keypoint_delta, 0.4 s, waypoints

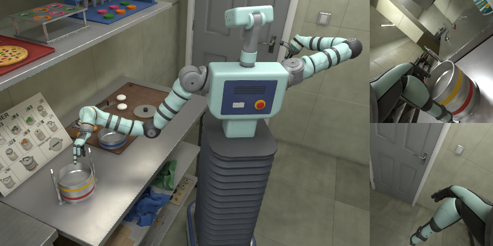R 629 715 1701, -28 94 19, 56 0 83, 81, tips 13 -10 103, 18 89 104, 3 90 105. L -423 898 986, -1 93 -36, 8 36 93, 59, tips 13 11 103, 13 -86 105, 5 -36 63. Base. Camera 1884, 2 57 82, 100 -4 0

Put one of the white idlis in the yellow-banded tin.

R500500500 L497478525497493482499507517t500488503i500507502m500500498 B500500500
